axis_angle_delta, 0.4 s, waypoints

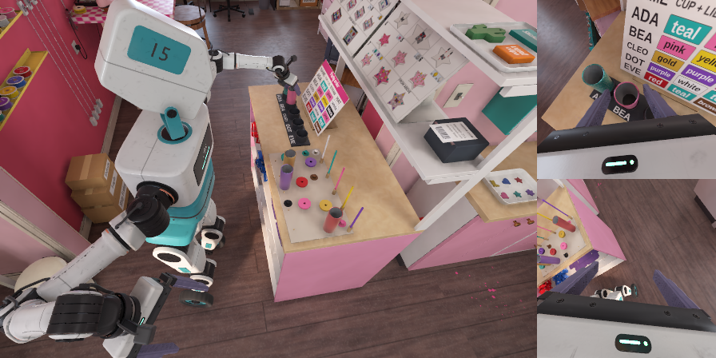R 211 -466 1191, 42 19 -89, -33 -88 -34, 128. L 436 748 986, 35 46 -82, 80 -60 0, 76. Base. Camera 378 -573 1878, -2 61 -80, 100 9 4

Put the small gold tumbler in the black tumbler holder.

right position: 0.0 0.0 0.0
left position: -1.8 -4.1 4.2; rotation: 0.01 0.00 -1.00 13.8
base: 0.0 0.0 0.0
